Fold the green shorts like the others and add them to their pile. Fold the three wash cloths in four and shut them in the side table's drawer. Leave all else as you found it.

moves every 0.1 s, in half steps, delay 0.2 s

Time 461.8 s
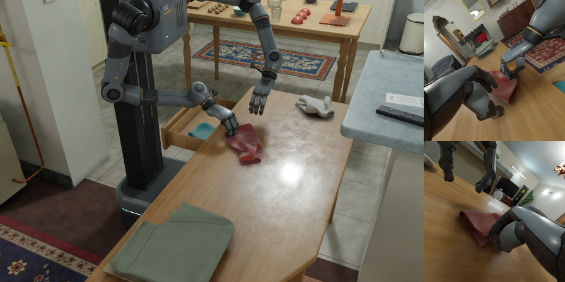C534 R520725597532593481567464435000t518549618i524557623m506558624r487556621e402676605 L547708616485598487533518593044t516483624i526423625m506423624r485423621e544623717

Rm500491496
Rt503518491i499485494r500499500
R500506500
Ri499484493r500499500
Rt503519490m500491496r500498500
hold
R501500502500500500500m500490496
R500496500i499483493
R500492500
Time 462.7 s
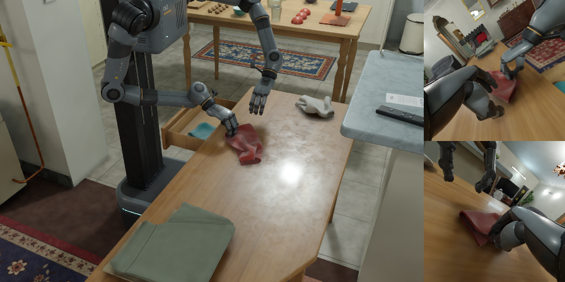C534 R520725597532593481567464435000t517550619i524556624m506558624r487553622e402676605 L547708616485598487533518593044t516483624i526423625m506423624r485423621e544623717

R501486502
R500482504t504520489r500499499
R500480504i499483492
R500482504m500494497r500499500
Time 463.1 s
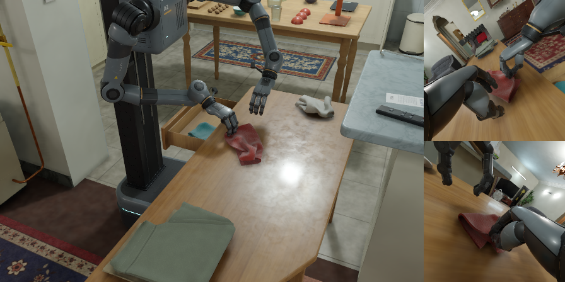C534 R520722597532593482567464435000t516551619i524556624m506553623r487552621e401676605 L547708616484598487533518593044t516483624i526423625m506423624r485423621e544623717

R501484502
R501488502
hold
hold
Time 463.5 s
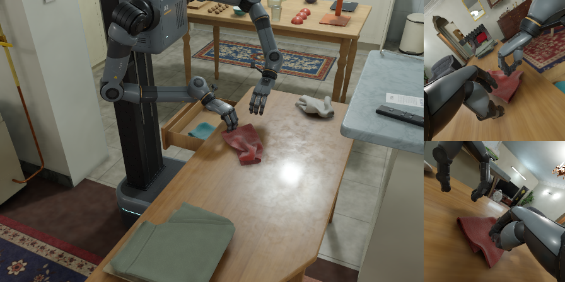C534 R520719597532593482567464435000t516551619i524556624m506554623r487551621e400676606 L547708616485598487533518593044t516483624i526423625m506423624r485423621e544623717

R500500496503500503500
R500500489510500507500t504514493i499485494m500495498r500501500
R499500483513500510500t501497500i500497498m500503500r499507500
R499502478516500512500t500486503i500502500m500505501
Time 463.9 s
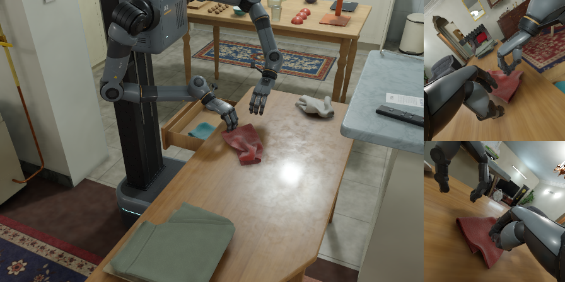C534 R520719596531594483568466435000t516551619i524556624m506554623r487551621e400676606 L547708616485598487533518593044t516483624i526423625m506423624r485423621e544623717

R499500478519500514500t499477503i501510501m500510501r499510500
R499502483520500515500t499484504i500505502m500505502r500504500
R499504487517502514500t500486502i501508501m500508501r499508500
R501506493514502511500t500488501i501509500m500510500r499509500
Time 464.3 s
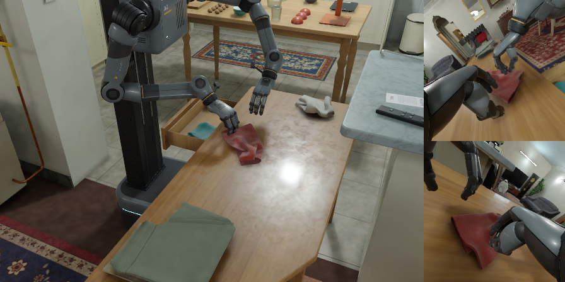C534 R519719592520598498571484431013t516533622i525563625m506561624r486561621e403677605 L547708616485598487533518593044t516483624i526423625m506423624r485423621e544623717

R502512499510500507500t500485500i501514499m500514499r499512500
R501516502t500488500m500512500r499510500
R501516502r499508500
R501514502t501498501i500502500m500503500
